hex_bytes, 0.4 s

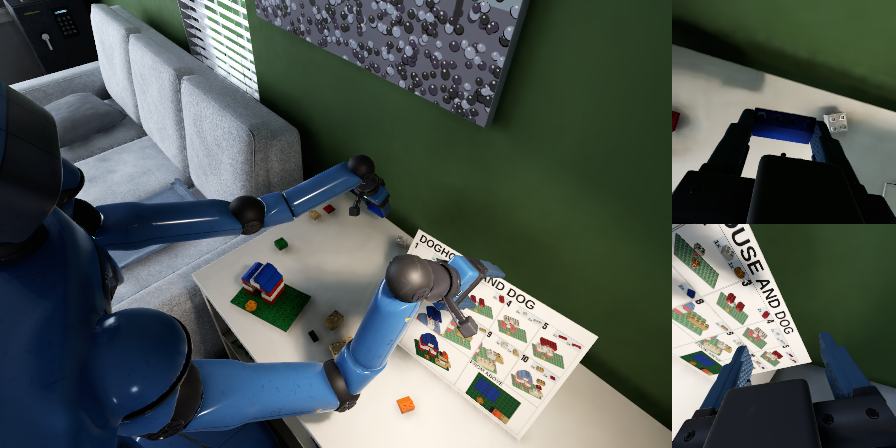R 281 647 455, 75 58 33, 52 -82 26, 73. L 126 863 912, 29 91 31, 73 0 -68, 62. Base. Camera 978, 0 72 70, 100 0 0

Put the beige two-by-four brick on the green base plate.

7F29746ED80080080037F8C980166680080080070C800800800
